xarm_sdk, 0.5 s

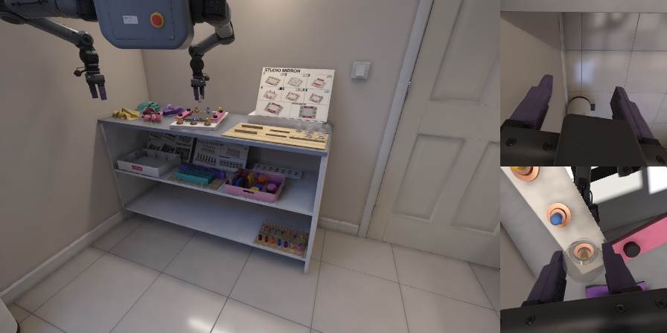R 555 -68 946, -1 0 -100, -87 49 1, 46. L 301 450 992, 0 0 -100, -53 -85 0, 76. Base. Camera -1108 -375 1239, 90 -2 -44, -2 -100 1
right.set_servo_cartesian([555.1, -67.7, 945.5, 179.5, -0.2, -119.5])
right.set_gripper_position(418)
left.set_servo_cartesian([301.0, 450.4, 991.5, -179.8, 0.0, -32.2])
left.set_gripper_position(691)
base.move(0.0, 0.0, 0.0)

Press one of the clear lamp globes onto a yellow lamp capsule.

right.set_servo_cartesian([578.9, -35.7, 922.8, 179.8, -0.1, -119.5])
right.set_gripper_position(327)
left.set_servo_cartesian([300.9, 450.1, 991.5, -179.9, 0.0, -32.2])
base.move(0.2, 0.0, 0.0)
